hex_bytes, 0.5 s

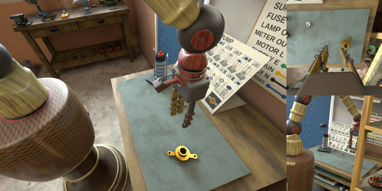R 97 386 267, 0 100 1, 32 1 -95, 45. Base. Camera 555, -5 72 69, 100 8 0

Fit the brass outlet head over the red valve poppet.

744B15B2A80480A692A8C800800800
